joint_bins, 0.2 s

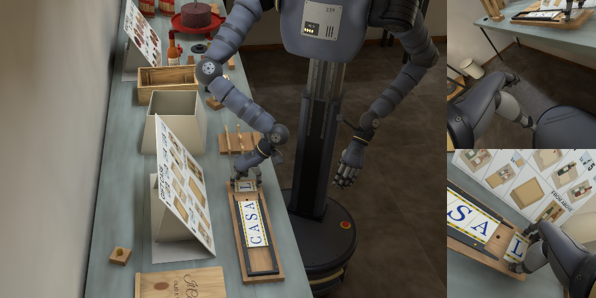R joints 52 18 -107 87 31 -95 149, 431 -126 817, 1 -1 -100, 49 -87 1, 48, tips 16 3 125, 15 88 126, 6 45 63, -10 42 56, -22 41 51. L joints -47 21 -20 108 -29 -19 65, 187 149 772, 4 -31 -95, -99 -11 -1, 96, tips 15 12 123, 21 -106 124, 4 -106 125, -12 -107 122, -28 -104 102. Torso joints 860. Base. Camera 1643 316 1960, -73 -31 -61, -40 92 0

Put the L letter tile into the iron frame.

127 127 128 126 127 130 128 87 128 125 128 128 132 129 128 128 128 128 128 128 128 128 128 128 128 128 128 128 128 128 255 128 128 128 128 128 128 128 128 128 128 128 128 128 128 128 128 128 128 128
